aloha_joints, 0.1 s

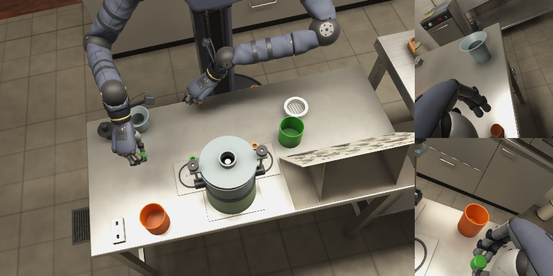R joints -9 42 14 116 35 -73 33, 461 -416 172, 6 15 -99, 93 -37 0, 13, tips 14 31 124, 25 59 126, 6 59 125, -10 42 56, -22 41 51. L joints 54 6 -106 102 38 -45 36, 243 -172 66, -17 -3 -98, -21 98 0, 36, tips 15 -22 125, 23 -72 126, 6 -72 125, -10 -40 66, -22 -39 60. Torso joints 774. Base. Camera 1023 -286 1178, -47 7 -88, 32 94 -9
[0.937, 0.098, -1.850, 1.784, 0.662, -0.784, 0.630, 0.37, 0.015, -0.022, 0.125, 0.023, -0.072, 0.126, 0.006, -0.072, 0.125, -0.010, -0.040, 0.066, -0.022, -0.039, 0.060, -0.160, 0.724, 0.248, 2.033, 0.603, -1.275, 0.568, 0.13, 0.014, 0.031, 0.124, 0.025, 0.059, 0.126, 0.006, 0.059, 0.125, -0.010, 0.042, 0.056, -0.022, 0.041, 0.051, 0.774, 0.000, 0.000, 0.000]

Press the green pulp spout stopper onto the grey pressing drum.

[0.937, 0.099, -1.850, 1.784, 0.662, -0.783, 0.630, 0.37, 0.016, -0.022, 0.125, 0.023, -0.073, 0.126, 0.006, -0.072, 0.125, -0.010, -0.040, 0.066, -0.021, -0.039, 0.059, -0.012, 0.708, 0.109, 2.078, 0.550, -1.386, 0.645, 0.00, 0.018, 0.057, 0.114, 0.021, 0.043, 0.120, 0.006, 0.047, 0.119, -0.011, 0.042, 0.057, -0.021, 0.041, 0.051, 0.774, 0.000, 0.000, 0.000]
